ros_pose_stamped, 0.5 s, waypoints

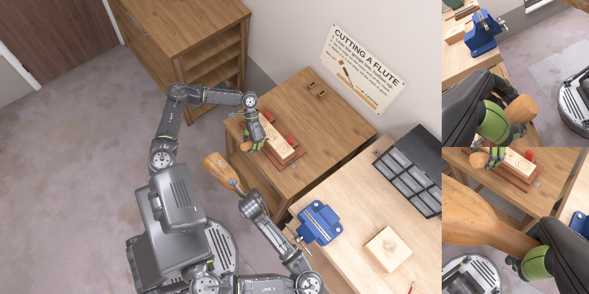R 285 30 1037, -39 12 -91, 88 33 -33, 0, tips 13 50 118, 20 39 121, 5 35 117, -11 44 118, -27 46 108. L 419 271 970, -29 -8 -95, -19 98 -3, 32, tips 10 -20 124, 21 -67 125, 5 -67 125, -13 -65 122, -27 -63 109. Base. Camera 107 -254 2278, 14 39 -91, 93 -37 -2
right_pose: {position: {x: 0.2853, y: 0.0304, z: 1.0365}, orientation: {x: -0.574, y: -0.792, z: 0.064, w: 0.197}}
right_gripper: {position: 0.0000}
right_thumb: {thumb_x: 0.0128, thumb_y: 0.0505, thumb_z: 0.1179}
right_index: {index_x: 0.0201, index_y: 0.0392, index_z: 0.1207}
right_middle: {middle_x: 0.0052, middle_y: 0.0349, middle_z: 0.1170}
right_ring: {ring_x: -0.0108, ring_y: 0.0439, ring_z: 0.1182}
right_little: {little_x: -0.0270, little_y: 0.0463, little_z: 0.1084}
left_pose: {position: {x: 0.4188, y: 0.2710, z: 0.9696}, orientation: {x: 0.095, y: -0.984, z: 0.028, w: 0.150}}
left_gripper: {position: 0.0324}
left_thumb: {thumb_x: 0.0097, thumb_y: -0.0197, thumb_z: 0.1239}
left_index: {index_x: 0.0207, index_y: -0.0671, index_z: 0.1254}
left_middle: {middle_x: 0.0045, middle_y: -0.0670, middle_z: 0.1253}
left_ring: {ring_x: -0.0129, ring_y: -0.0645, ring_z: 0.1224}
left_little: {little_x: -0.0270, little_y: -0.0633, little_z: 0.1091}
base: {forward: 0.0000, left: 0.0000, turn_left: 0.000}

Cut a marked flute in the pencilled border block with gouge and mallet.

right_pose: {position: {x: 0.2823, y: 0.0288, z: 1.0395}, orientation: {x: -0.572, y: -0.792, z: 0.056, w: 0.206}}
right_thumb: {thumb_x: 0.0209, thumb_y: 0.0801, thumb_z: 0.0995}
right_index: {index_x: 0.0178, index_y: 0.0198, index_z: 0.1080}
right_middle: {middle_x: 0.0047, middle_y: 0.0347, middle_z: 0.1178}
right_ring: {ring_x: -0.0113, ring_y: 0.0435, ring_z: 0.1185}
right_little: {little_x: -0.0265, little_y: 0.0463, little_z: 0.1083}
left_pose: {position: {x: 0.4163, y: 0.2710, z: 0.9719}, orientation: {x: 0.095, y: -0.984, z: 0.027, w: 0.148}}
left_gripper: {position: 0.0174}
left_thumb: {thumb_x: 0.0127, thumb_y: -0.0586, thumb_z: 0.1099}
left_index: {index_x: 0.0200, index_y: -0.0463, index_z: 0.1177}
left_middle: {middle_x: 0.0042, middle_y: -0.0568, middle_z: 0.1220}
left_ring: {ring_x: -0.0125, ring_y: -0.0576, ring_z: 0.1203}
left_little: {little_x: -0.0271, little_y: -0.0641, little_z: 0.1091}
